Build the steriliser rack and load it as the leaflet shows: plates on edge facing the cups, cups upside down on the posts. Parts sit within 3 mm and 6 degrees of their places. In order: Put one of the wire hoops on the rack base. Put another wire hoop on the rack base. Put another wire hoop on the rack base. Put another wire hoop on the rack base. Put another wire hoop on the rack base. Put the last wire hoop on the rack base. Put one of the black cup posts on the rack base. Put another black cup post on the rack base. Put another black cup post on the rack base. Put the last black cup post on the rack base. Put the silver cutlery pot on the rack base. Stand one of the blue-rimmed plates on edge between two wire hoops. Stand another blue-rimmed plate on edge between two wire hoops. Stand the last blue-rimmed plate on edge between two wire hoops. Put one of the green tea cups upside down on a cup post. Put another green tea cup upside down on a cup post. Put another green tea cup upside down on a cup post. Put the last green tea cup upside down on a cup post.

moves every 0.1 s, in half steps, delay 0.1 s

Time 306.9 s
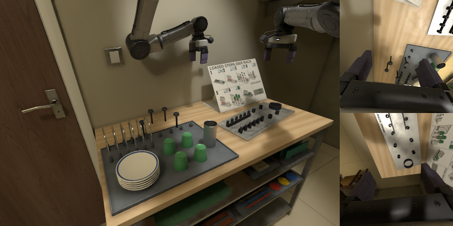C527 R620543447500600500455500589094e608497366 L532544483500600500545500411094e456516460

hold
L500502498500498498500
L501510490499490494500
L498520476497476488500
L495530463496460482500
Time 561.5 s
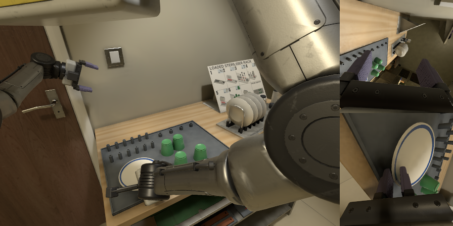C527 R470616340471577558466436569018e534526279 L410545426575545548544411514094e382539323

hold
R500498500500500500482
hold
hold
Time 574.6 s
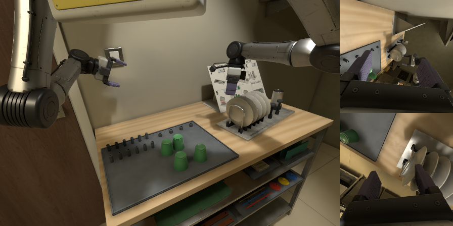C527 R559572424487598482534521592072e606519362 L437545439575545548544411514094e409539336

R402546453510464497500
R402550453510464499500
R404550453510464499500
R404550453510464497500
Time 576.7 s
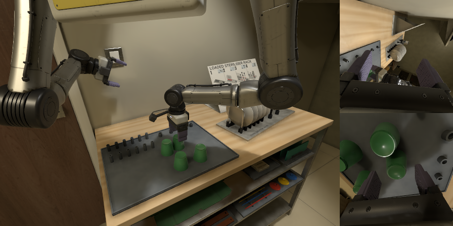C527 R499605395500600500458500591072e572543360 L437545439575545548544411514094e409539336

R500538500
R500530500
R498518500
hold
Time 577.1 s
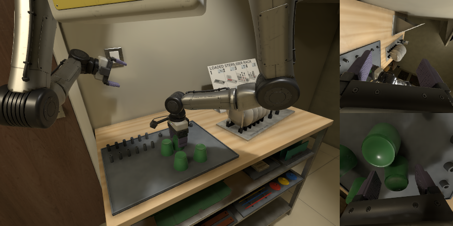C527 R499612395500600500458500591072e570544361 L437545439575545548544411514094e409539336

hold
R502500500500500500460
R502500500500500500460
R500500500500500500460
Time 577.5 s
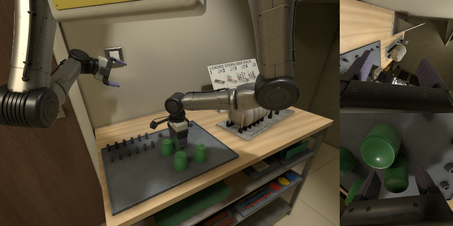C527 R499613395500600500458500591071e570544360 L437545439575545548544411514094e409539336

R500500500500500500460
R500500500500500500460
R500500500500500500460
R500500500500500500490
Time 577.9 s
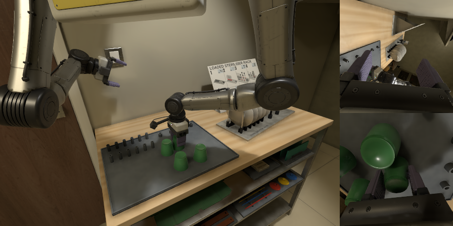C527 R499613395500600500458500591049e570544360 L437545439575545548544411514094e409539336

R500500500500500500490
R500500500500500500490
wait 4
R500478500
R500450500
R500420500e520490506
R506402503e525488512
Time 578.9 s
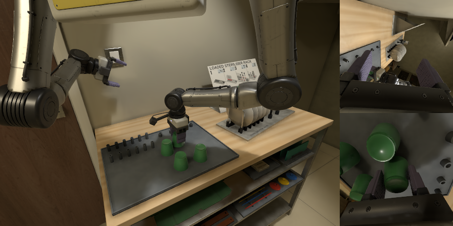C527 R499606395500600500458500591049e571544360 L437545439575545548544411514094e409539336

R527402511498496500500e539482516
R554414523498490500500e555472519
R577434533500484500500e571460518
R593452539500482500500e581450517
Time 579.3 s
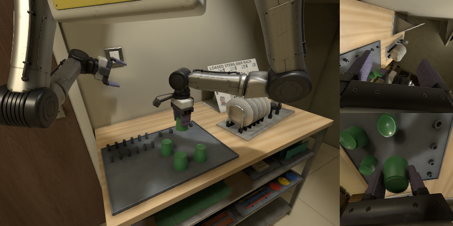C527 R506587398499600500454500589049e578540363 L437545439575545548544411514094e409539336

R601462539500482500500e583444514
R601464541500480500500e581438509
R601464541500480500500e576436507
R599464541500480498500e572434503
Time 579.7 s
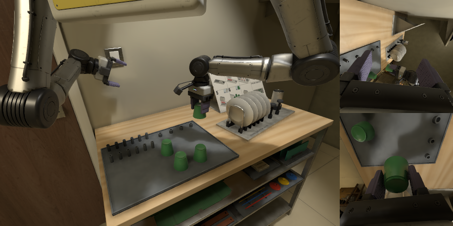C527 R526579406499600500442500582049e595529366 L437545439575545548544411514094e409539336

R601464541500482498500e566432500
R599462541500482500500
R599464541500480500500
R601464541500480500500
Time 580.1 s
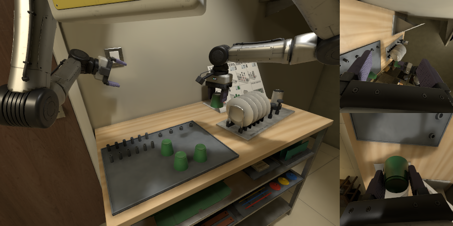C527 R546572414500600500432500573049e609515366 L437545439575545548544411514094e409539336

R601470541500482500500
R601474541500482500500
R603486541500480498500
R605494542500480498500
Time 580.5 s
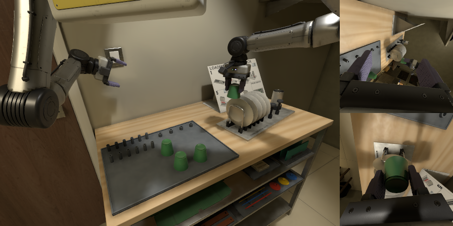C527 R567566423499600500423500563049e618502363 L437545439575545548544411514094e409539336

R605500542500480500500
R604500544500480500500
R604500544500478500500
R605498542500478498500e509476509
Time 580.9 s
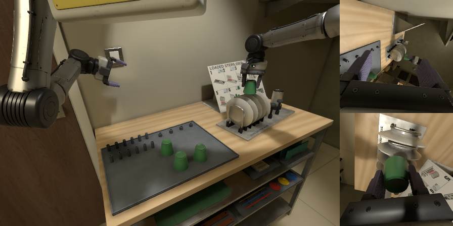C527 R588566432500600499414500552049e622495362 L437545439575545548544411514094e409539336

R607498542502480498500e507480513
R604500544502480500500e502488518
R602504543500480500500
R601508541500480498500
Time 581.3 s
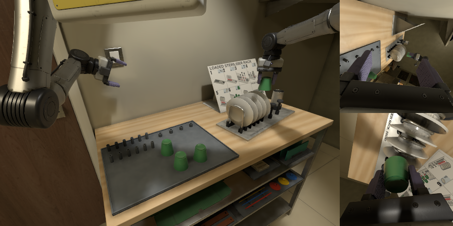C527 R610566440499600500408500538049e623491364 L437545439575545548544411514094e409539336

R589520536500482498500
R570536528500486500500
R539550518500492500500
R513556507
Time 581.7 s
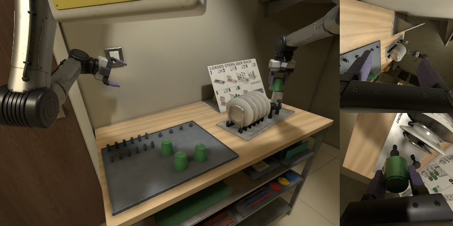C527 R627571447500600500404500528049e621493371 L437545439575545548544411514094e409539336

R500558500500498498500
R498556498
R498552500
R500546500
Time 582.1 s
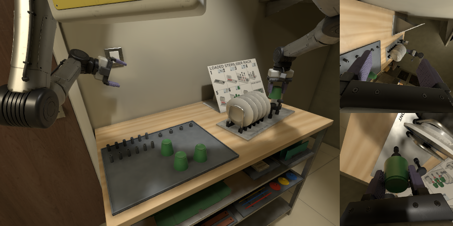C527 R627582448500600500404500527049e617499375 L437545439575545548544411514094e409539336

R500528500
hold
hold
hold
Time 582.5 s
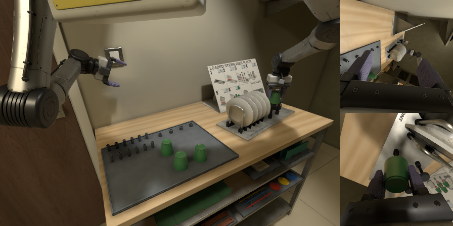C527 R627587448500600500404500527049e615502377 L437545439575545548544411514094e409539336

R500514500502500502500
R502530500502500504500
R500544500
R500546502
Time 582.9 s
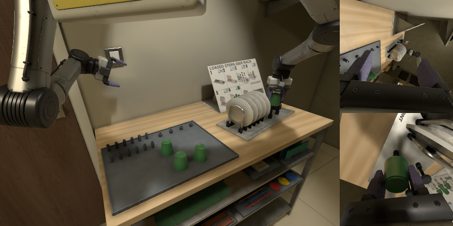C527 R628591447499600501404498527049e614504378 L437545439575545548544411514094e409539336

R500546500
R500540500
R500530500
R500518500
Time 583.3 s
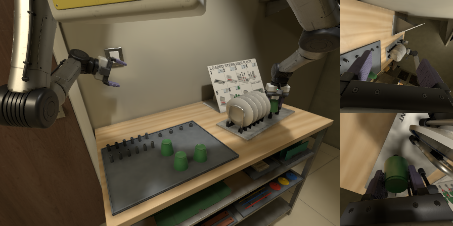C527 R627600448498600501404498527049e609509381 L437545439575545548544411514094e409539336

R500508500
hold
hold
R500500500500500500524
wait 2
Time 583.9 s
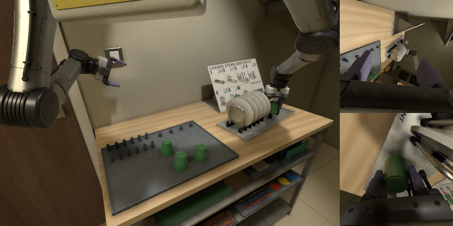C527 R627602448499600501404499527049e607510383 L437545439575545548544411514094e409539336

hold
hold
hold
hold
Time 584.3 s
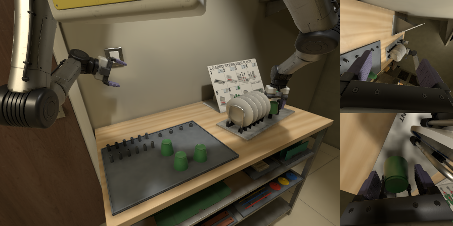C527 R627602448499600501404498527073e607510383 L437545439575545548544411514094e409539336

hold
R500476500
R500450500e532466479
R504418500
R500402500
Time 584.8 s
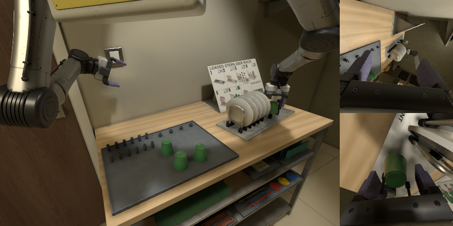C527 R627597448499600501404499527073e610507381 L437545439575545548544411514094e409539336

R492392497
R481400492
R450432477
R417468466
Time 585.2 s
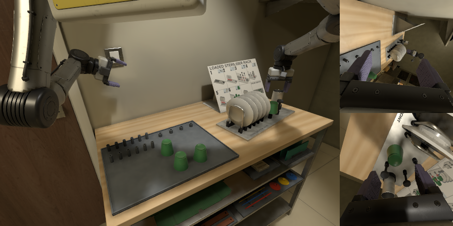C527 R626577447499600501404499527073e619496372 L437545439575545548544411514094e409538336

R396494454
R394500454
R396502456e504498480
R396502456
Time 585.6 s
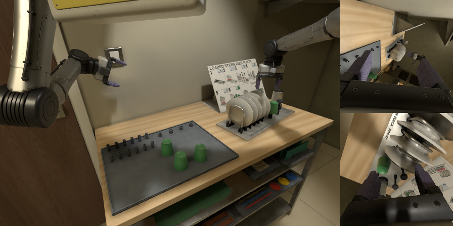C527 R607573439499600501404499527073e622494365 L437545439575545548544411514094e409538336

R394500456500500500500
R396500454
R396500454
R396502456
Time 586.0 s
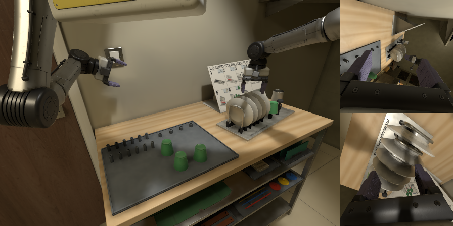C527 R586573430499600501404499527073e622496362 L437545439575545548544411514094e409538336

R394502456
R396506456498500500500
R398516457
R400528457
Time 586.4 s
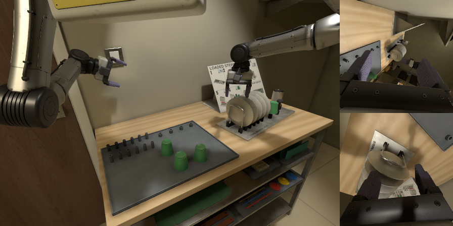C527 R565573420500600501404499527073e618503363 L437545439575545548544411514094e409538336

R401536457e461556514
R401536457
R403538459
R401536459
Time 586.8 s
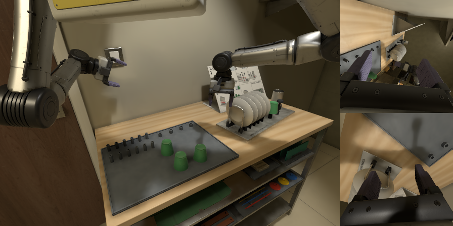C527 R544579412500600500404500527073e610514366 L437545439575545548544411514094e409539336

R401538457
R401538457
R401538457e429558506
R401536459
